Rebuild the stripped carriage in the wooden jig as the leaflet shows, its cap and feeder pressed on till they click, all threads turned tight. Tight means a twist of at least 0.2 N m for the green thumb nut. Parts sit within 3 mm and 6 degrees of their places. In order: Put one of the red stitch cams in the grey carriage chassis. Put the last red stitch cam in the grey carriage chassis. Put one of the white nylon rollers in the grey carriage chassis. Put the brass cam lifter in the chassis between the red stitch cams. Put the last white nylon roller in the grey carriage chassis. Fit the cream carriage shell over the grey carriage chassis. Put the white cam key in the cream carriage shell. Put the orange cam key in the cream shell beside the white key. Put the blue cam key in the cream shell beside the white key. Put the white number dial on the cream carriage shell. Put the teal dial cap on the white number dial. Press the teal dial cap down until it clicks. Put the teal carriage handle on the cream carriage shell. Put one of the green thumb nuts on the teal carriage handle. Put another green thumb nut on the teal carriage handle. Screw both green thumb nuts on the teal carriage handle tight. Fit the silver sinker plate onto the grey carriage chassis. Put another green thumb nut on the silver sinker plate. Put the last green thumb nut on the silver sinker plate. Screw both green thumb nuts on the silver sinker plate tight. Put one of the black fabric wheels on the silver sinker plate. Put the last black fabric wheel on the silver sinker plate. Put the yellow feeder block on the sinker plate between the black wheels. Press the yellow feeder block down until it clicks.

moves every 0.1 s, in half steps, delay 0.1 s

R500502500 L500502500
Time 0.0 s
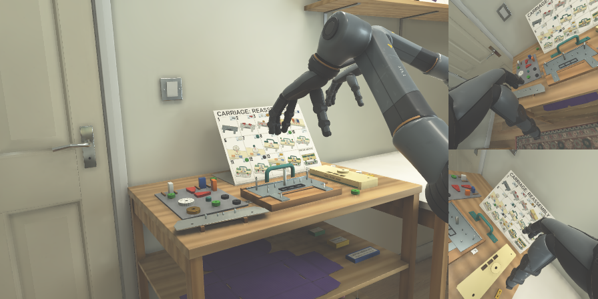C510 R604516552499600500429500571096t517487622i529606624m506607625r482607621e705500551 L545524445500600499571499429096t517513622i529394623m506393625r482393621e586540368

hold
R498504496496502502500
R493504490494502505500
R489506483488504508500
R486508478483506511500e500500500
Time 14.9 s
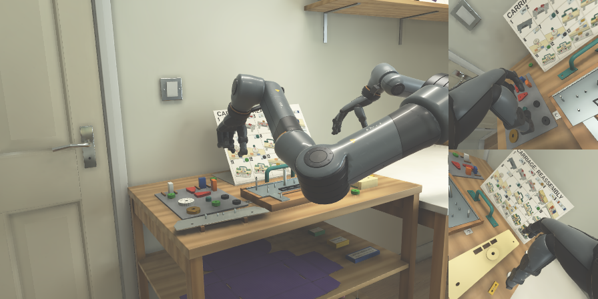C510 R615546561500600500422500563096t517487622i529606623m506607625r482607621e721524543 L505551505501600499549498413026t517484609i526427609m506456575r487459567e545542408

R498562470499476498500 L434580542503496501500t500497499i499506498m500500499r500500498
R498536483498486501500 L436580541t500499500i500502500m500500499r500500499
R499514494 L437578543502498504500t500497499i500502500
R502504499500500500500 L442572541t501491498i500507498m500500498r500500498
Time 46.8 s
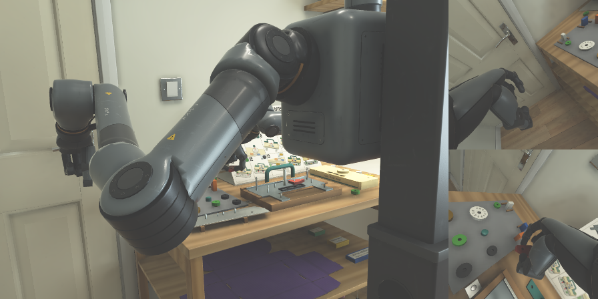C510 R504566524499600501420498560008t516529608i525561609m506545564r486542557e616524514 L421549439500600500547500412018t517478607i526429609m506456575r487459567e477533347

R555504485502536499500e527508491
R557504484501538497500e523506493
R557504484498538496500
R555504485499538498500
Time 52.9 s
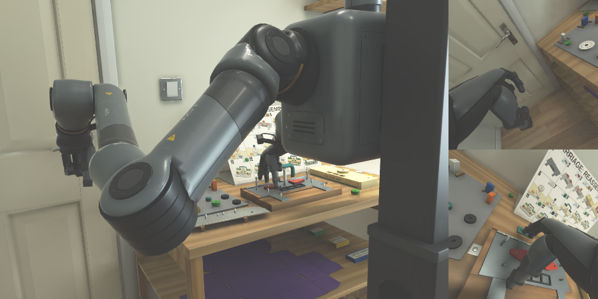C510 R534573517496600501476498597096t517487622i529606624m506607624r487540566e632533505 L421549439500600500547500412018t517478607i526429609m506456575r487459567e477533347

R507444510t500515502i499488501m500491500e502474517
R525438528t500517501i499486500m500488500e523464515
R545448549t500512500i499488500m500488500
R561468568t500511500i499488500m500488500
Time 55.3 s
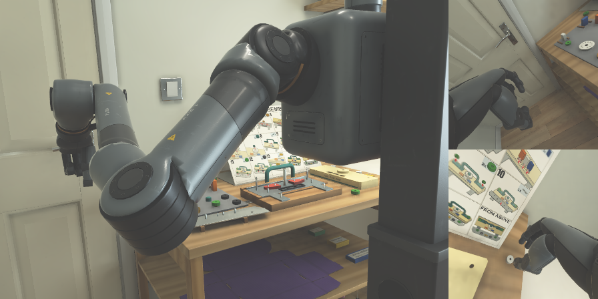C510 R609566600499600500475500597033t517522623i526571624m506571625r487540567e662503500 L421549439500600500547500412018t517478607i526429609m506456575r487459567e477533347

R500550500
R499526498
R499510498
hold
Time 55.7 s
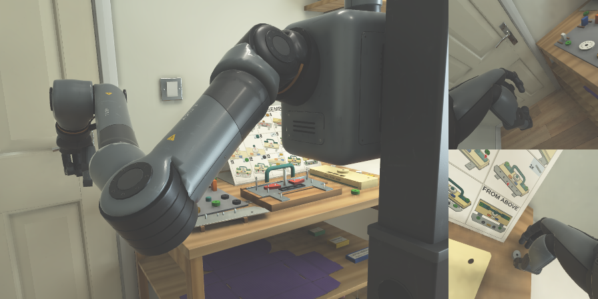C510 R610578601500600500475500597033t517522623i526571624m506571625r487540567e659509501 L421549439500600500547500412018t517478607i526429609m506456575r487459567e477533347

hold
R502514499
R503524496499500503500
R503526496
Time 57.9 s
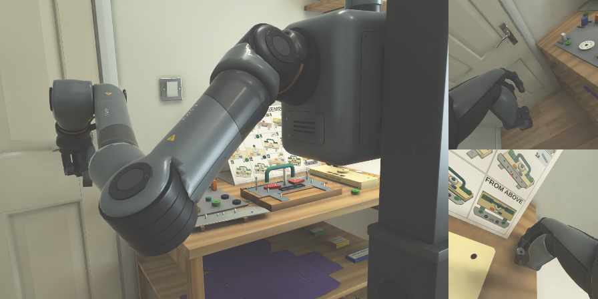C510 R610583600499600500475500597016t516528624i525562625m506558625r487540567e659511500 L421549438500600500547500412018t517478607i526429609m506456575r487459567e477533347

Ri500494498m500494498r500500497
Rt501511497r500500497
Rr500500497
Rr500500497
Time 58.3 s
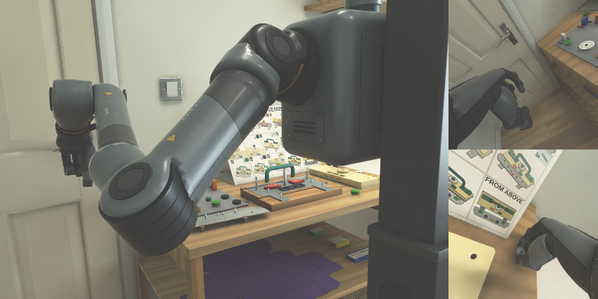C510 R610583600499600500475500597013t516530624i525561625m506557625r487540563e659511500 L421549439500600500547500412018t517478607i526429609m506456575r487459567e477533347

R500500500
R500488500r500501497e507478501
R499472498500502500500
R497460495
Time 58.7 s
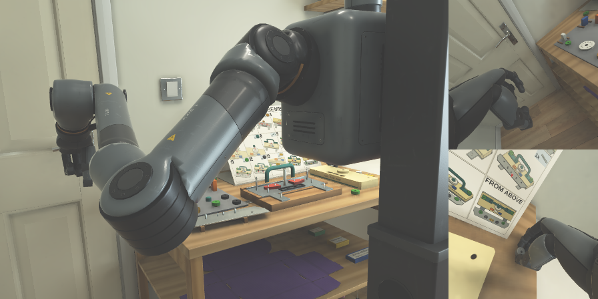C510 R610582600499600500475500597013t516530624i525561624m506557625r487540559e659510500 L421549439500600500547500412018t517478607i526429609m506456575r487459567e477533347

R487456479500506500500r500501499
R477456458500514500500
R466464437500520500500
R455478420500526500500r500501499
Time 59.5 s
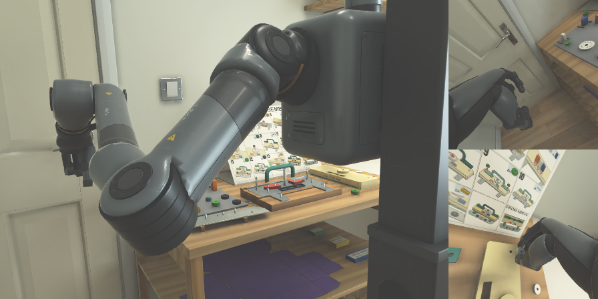C510 R597568577499600501501499600013t516530624i525561624m506557625r486543557e667502495 L421549439500600500547500412018t517478607i526429609m506456575r487459567e477533347

R449492409498528501500
R449492409499530498500e480528514
R448492410499530498500
R448490410497530499500
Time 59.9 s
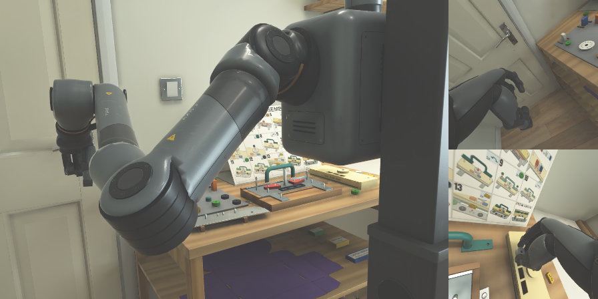C510 R587565557499600501523499597013t516530624i525561624m506557625r486543557e665508495 L421549439500600500547500412018t517478607i526429609m506456575r487459567e477533347

R448492410497530499500
R447492408499528498500
R451504417499526498500e437552525
R458524431497522499500e446506539
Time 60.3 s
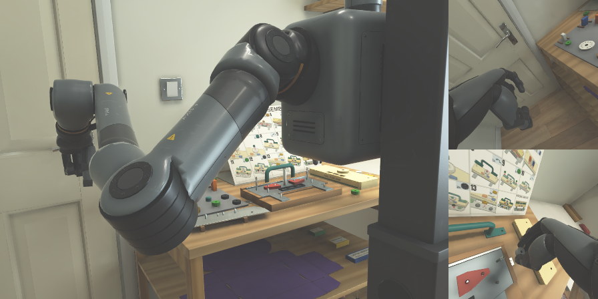C510 R576562538499600501544499590013t516530624i525561624m506557625r486543557e655520499 L421549439500600500547500412018t517478607i526429609m506456575r487459567e477533347

R473538455497514499500e464478539
R489542479e480488519
R499534494497502499500e493500504
R499518498
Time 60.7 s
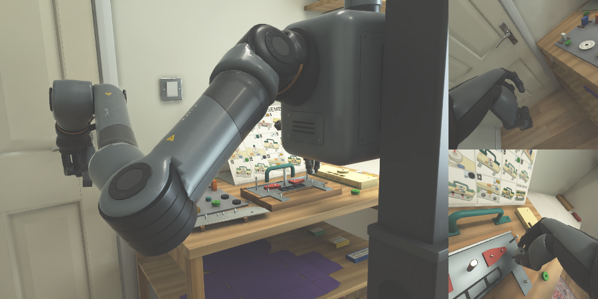C510 R570569528500600501554499584013t516530624i525561624m506557625r486543557e647521505 L421549439500600500547500412018t517478607i526429609m506456575r487459567e477533347

R500506500
hold
hold
R500506500
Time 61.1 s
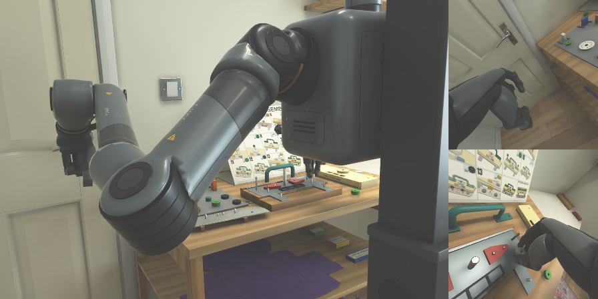C510 R570571528500600500554500584013t516530624i525561624m506557625r486543557e647521505 L421549439500600500547500412018t517478607i526429609m506456575r487459567e477533347

R502508499
R501510497
R499510498
R500510500
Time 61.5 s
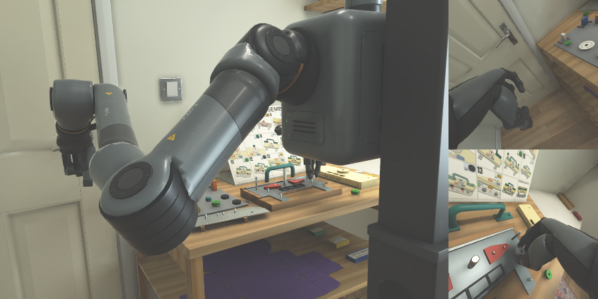C510 R570572527500600500554500584013t516530624i525561624m506557625r486543557e647521505 L421549439500600500547500412018t517478607i526429609m506456575r487459567e477533347

R500510500
R500512500
R500512500
R500514500
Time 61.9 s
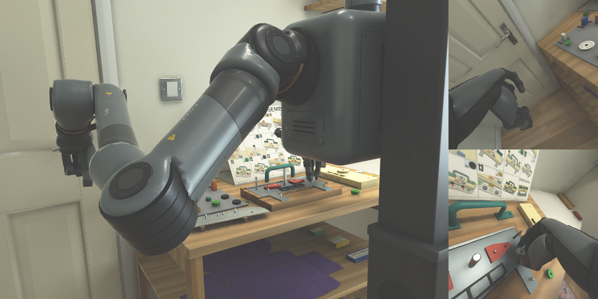C510 R570573527500600500554500584013t516530624i525561624m506557625r486543557e647522505 L421549439500600500547500412018t517478607i526429609m506456575r487459567e477533347

R500518500
hold
R500506500
hold
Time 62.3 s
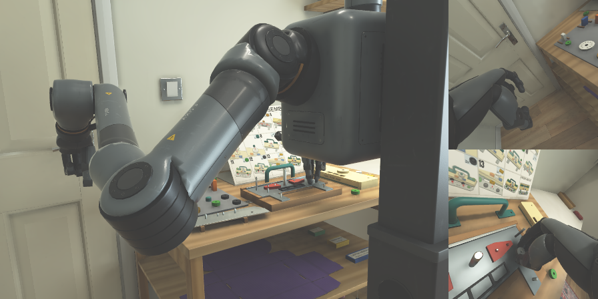C510 R570576527500600500554500584013t516530624i525561624m506557625r486543557e647523504 L421549439500600500547500412018t517478607i526429609m506456575r487459567e477533347

hold
Rt500505499i500497499m500497498
Rt500499500i500499500m500499500
Ri500501500m500501500
Rt500498500i500502500m500502500
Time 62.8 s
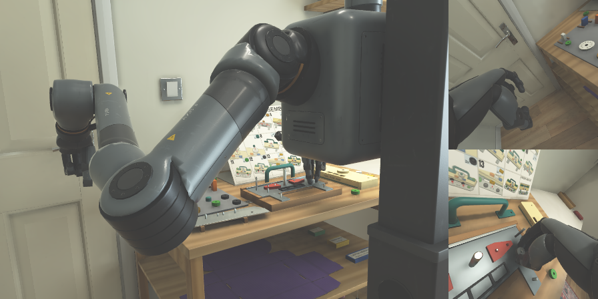C510 R570576527500600500554500584014t516529624i525561625m506558625r486543557e647523504 L421549439500600500547500412018t517478607i526429609m506456575r487459567e477533347

Rt500498500i500502500m500502500
Rt500497500i500503500m500503500
Rt500493500i501506500m500511500r500499504
Rt501493500i500505500m500510499r500499505
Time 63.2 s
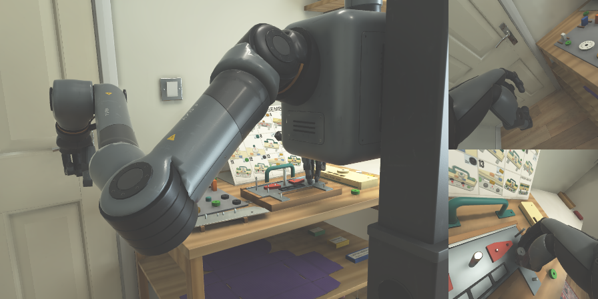C510 R570576527500600500554500584017t516528624i525563625m506560625r486543557e647523504 L421549439500600500547500412018t517478607i526429609m506456575r487459567e477533347

Rt501493500r500499505
Rm500501500r500499505
Rr500499505
Rt500502500r500499504
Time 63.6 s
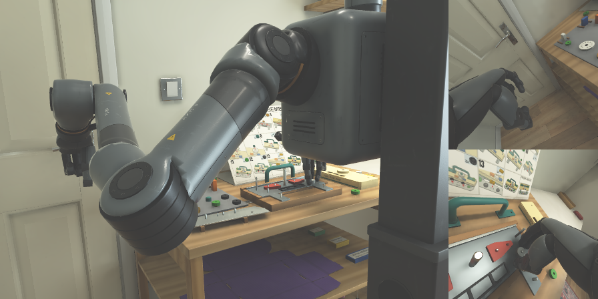C510 R570576527500600500554500584032t517521623i525568625m506570624r487541563e647523504 L421549439500600500547500412018t517478607i526429609m506456575r487459567e477533347

Rt500505500i500499500
Rt500509499i500497499m500497499r500500498
Rt501511498i500495499m500496498r500500497
R500496500i500497499r500500497
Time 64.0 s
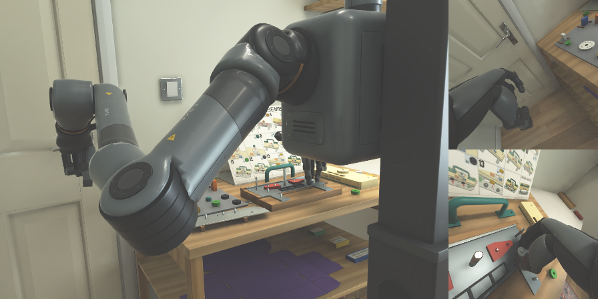C510 R570576527500600500554500584027t517525623i525567624m506569625r487540566e647523504 L421549439500600500547500412018t517478607i526429609m506456575r487459567e477533347

R500482500t500496501i500503501m500502501r500500502
R501470502t499493502r500500503
R499468503
R500476500t500498500
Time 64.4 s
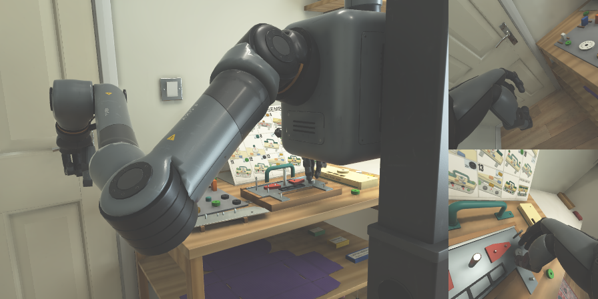C510 R570572527500600500554500584025t517526623i525568625m506568624r487540566e647522505 L421549439500600500547500412018t517478607i526429609m506456575r487459567e477533347

R500488500
Rt500501500
hold
hold
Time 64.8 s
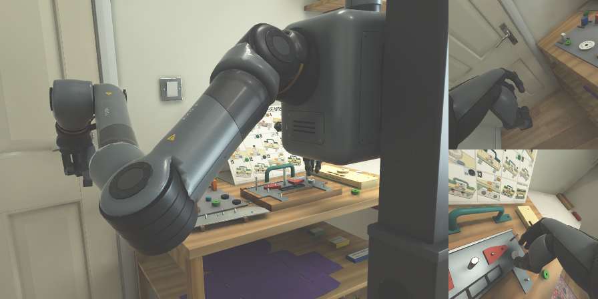C510 R570569527500600500554500584028t517525624i525568625m506569625r487540567e647521505 L421549439500600500547500412018t517478607i526429609m506456575r487459567e477533347

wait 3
R499502503 L499502503 B499500500
R496502506 L496502506 B497500500
R494502510 L495502512 B494500500
R492502515 L492502515 B491500500
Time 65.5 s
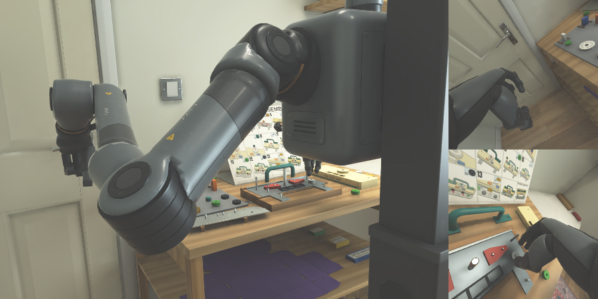C510 R569569528500600500554500584027t517525624i525568625m506569625r487540567e647521505 L421549439500600500547500412018t517478607i526429609m506456575r487459567e477533347

R489502519 L489502519 B488500500
R488502522 L488500522 B487500500
R488502524 L488500524 B486500500
R486502525 L488502524 B486500500
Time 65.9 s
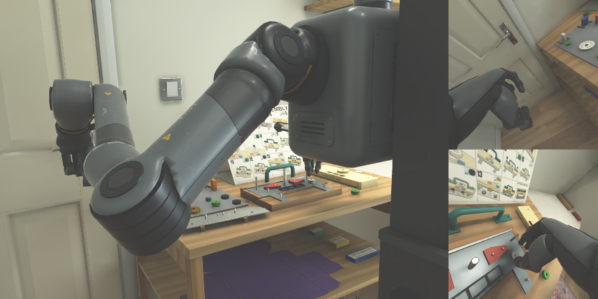C510 R570569527500600500554500584027t517525624i525568625m506569625r487540567e647522502 L421549439500600500547500412018t517478607i526429609m506456575r487459567e475532346

R487502522 L489504523 B487500500
R489502519 L489502519 B489500500
R492502515 L492502515 B491500500
R495502512 L495502512 B494500500
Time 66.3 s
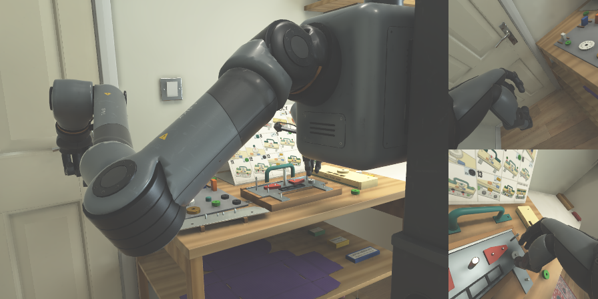C510 R569569527500600500554500584027t517525624i525568625m506569625r487540567e646522498 L421549439501600500547500412018t517478607i526429609m506456575r487459567e473532344

hold
hold
hold
Lt500500501i500499501
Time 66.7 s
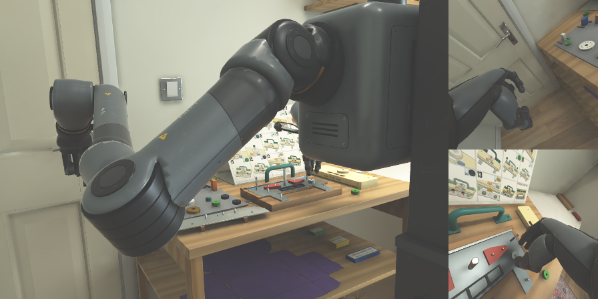C510 R569569527500600500554500584027t517525624i525568625m506569625r487540567e647522497 L421549439500600500547500412018t517478607i526429609m506456575r487459567e473531344

Lt500504507i500493509m500499509
Lt499516514i501480515m500487532
R500502500 Lt500526514i502474513m500459546
Lt500528507i502475504m500446536
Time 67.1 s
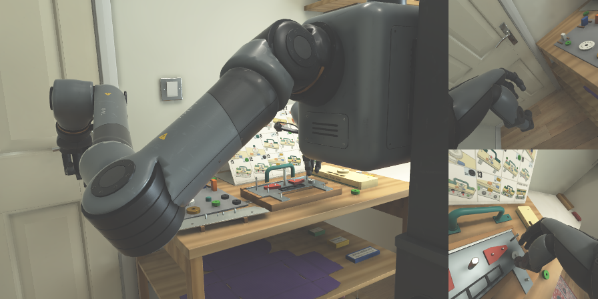C510 R570569527500600500554500584027t517525624i525568625m506569625r487540567e647522497 L421549439500600500547500412040t517488619i527414623m506451599r487459567e473531344

Lm500453516
Li501494498m500474502
Lt500504499m500489499
hold
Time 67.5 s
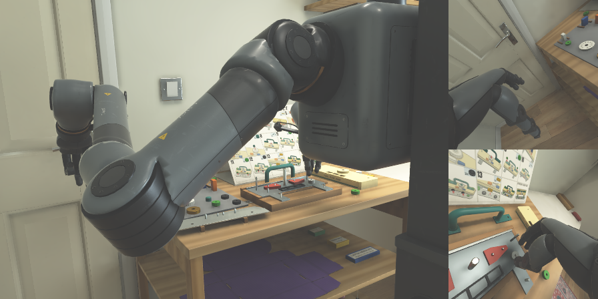C510 R569569528500600500554500584027t517525624i525568625m506569625r487540567e647522497 L421549439500600500547500412096t517511622i529396624m506396625r487459567e473531344

hold
R517496507500486500500 L520512517500506500500t500495502i500503500m500506500
R533490512500470500500 L543522536500512500500t500489502i499508500m500511500
R541486515500464500500 L561528550500518500500t500488501i499510499m500513500
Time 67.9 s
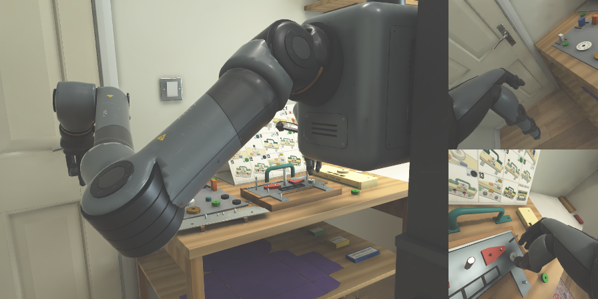C510 R572568529500600500548500588027t517525624i525568625m506569625r487540567e649520497 L423550441501600500545500410095t517510623i528401626m506397624r487459567e473532344

R541486515498464501500 L572532558500522500500t500489500m500512500
R539486514498464501500 L576538562500524500500t500489500i499507499m500512500
R536486513500464500500 L576540562500524500500t500487500i499511500m500512500
R537486515500466500500 L575540563500522500500t500494500i499506500m500505500
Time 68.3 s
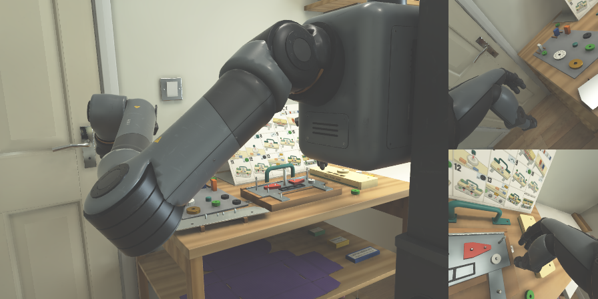C510 R580564532500600500522500598027t517525624i525568625m506569625r487540567e663508492 L439558454500600500529499404065t517495624i527412624m506414624r487459567e472534348

R539486516501466502500 L576538562503522501500t500496500i499506500m500504500
R539488514501464502500 L576538562503522501500t500501500i500501500m500501500
R539488514500464500500 L576538562500524500500t500492500i500504500m500504500r500500499
R539486514498464501500 L576538562500524500500t500499500i500501500m500501500r500501500
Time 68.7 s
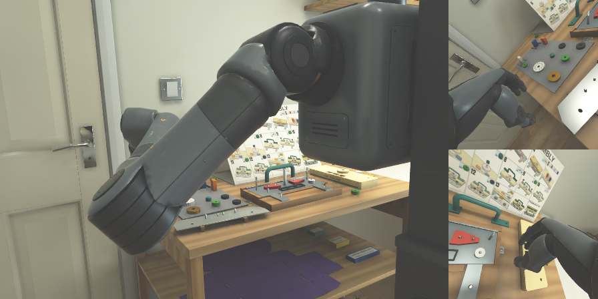C510 R587561534500600500498500600027t517525624i525568625m506569625r487540567e673492484 L453565465500600500515500401054t517490624i527419624m506419624r487459567e470537356

R539486514498466501500 L575538560502522499500t500495500i500503500m500503500
R539486514500466500500 L568534555502520499500t500501500i500499500m500499500
R539484516501464502500 L558530547500518500500i500499500m500499500
R539486514499464503500 L541530533500514500500i500499500m500499500r500499500
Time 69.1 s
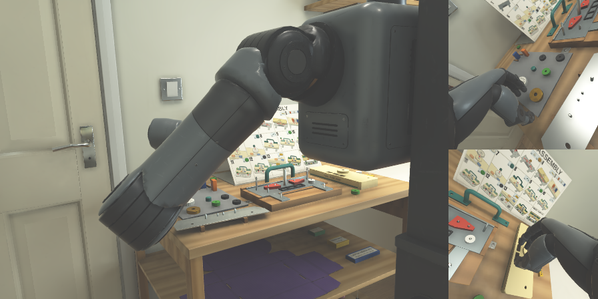C510 R597558538501600500469500595027t517525624i525568625m506569625r487540567e676473476 L471573480500600499497499400049t517486624i527421624m506420624r487460567e469541367

R539486514498466501500 L525528519
R539486514498466501500 L511518508502502499500
R539486514500466500500
R530490511500472500500 L500502500
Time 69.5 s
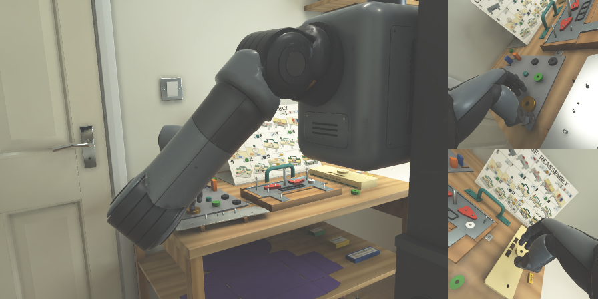C510 R605554541500600499445501583027t517525624i525568625m506569625r487540567e674459469 L475577483500600500492500400050t517487624i527420624m506420624r487459567e470544372

R520494508500480500500e478464493
R520496508500484500500e476466497
R520494508500484500500e466458499
R523494511502484499500
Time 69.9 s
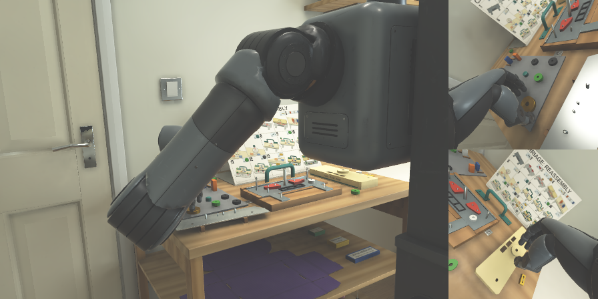C510 R611552543500600500432500574027t517525624i525568625m506569625r487540567e670452468 L475577484500600500492500400050t517487624i527420624m506420624r487459567e470544372

R523494506501480497500
R522494504497474499500
R528494506498468501500
R530492510498466501500
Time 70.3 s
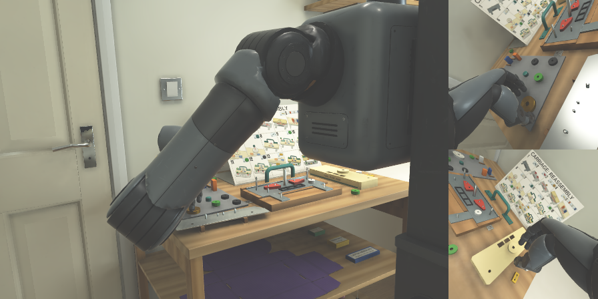C510 R616550545500600500421500561027t517525624i525568625m506569625r487540567e672454466 L475577483500600500492500400050t517487624i527420624m506420624r487459567e470544372

R519492506498476501500
R505498502
R500502500499498498500
hold
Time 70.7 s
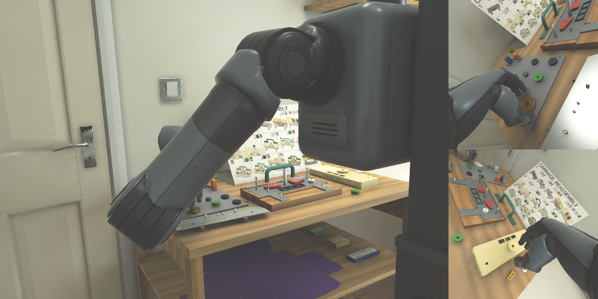C510 R619548546499600500413499550027t517525624i525568625m506569625r487540567e675458466 L475577483500600500492500400050t517487624i527420624m506420624r487459567e470544372

hold
hold
hold
L497512504499504503500
L494520505
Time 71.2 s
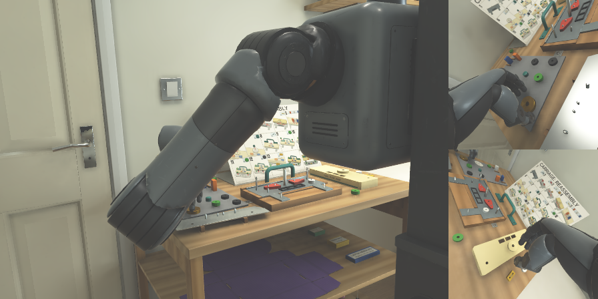C510 R619548546500600500413500550027t517525624i525568625m506569625r487540567e675458467 L475577483500600500492500400050t517487624i527420624m506420624r487459567e470544372

L496522504
L499520503500502500500
L500512500
hold
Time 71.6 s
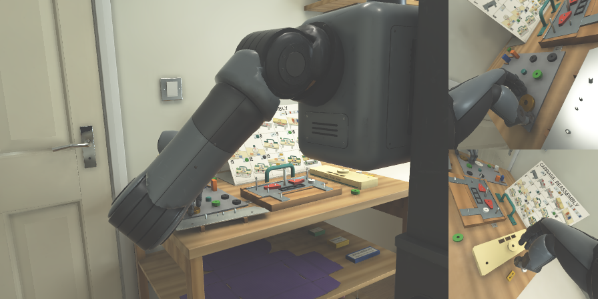C510 R619548546500600500413500550027t517525624i525568625m506569625r487540567e675458467 L474581484499600499490499401050t517487624i527420624m506420624r487459567e470544373

hold
R500502500
hold
Lt500495500i500505500m500505500
hold
Lt500495500m500505500
Lt500495500i500505500m500505500
